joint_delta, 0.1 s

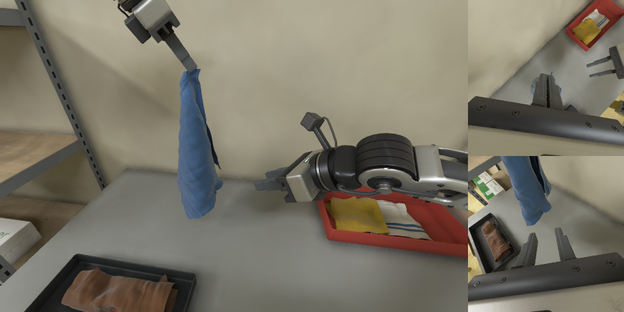R joints 76 64 -75 131 -119 46 33, 453 -110 248, 60 56 -57, 68 -73 -1, 32. L joints 121 19 -92 57 120 -78 149, 574 37 460, 31 -49 -81, -93 -34 -15, 2. Torso joints 417. Base. Head -6 32. Camera 129 -9 512, 85 -8 -52, -10 -100 0

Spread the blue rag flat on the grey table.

R499491501497486506512500 L500500500500500500500498 B500500500
